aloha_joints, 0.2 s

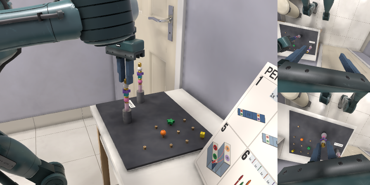R joints 99 25 -97 99 -83 86 -138, 440 -62 923, -1 -1 -100, -51 86 0, 20. L joints 134 40 -103 104 -54 98 -118, 385 161 1130, 0 0 -100, 0 100 0, 110. Torso joints 337. Base. Camera 261 -740 1210, 28 86 -43, 95 -32 -3
[2.342, 0.703, -1.799, 1.807, -0.942, 1.715, -2.057, 1.00, 1.720, 0.435, -1.694, 1.729, -1.442, 1.500, -2.400, 0.18, 0.337, 0.000, 0.000, 0.000]

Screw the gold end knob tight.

[2.343, 0.702, -1.799, 1.807, -0.941, 1.716, -2.057, 1.00, 1.713, 0.434, -1.685, 1.730, -1.449, 1.508, -2.579, 0.18, 0.337, 0.000, 0.000, 0.000]
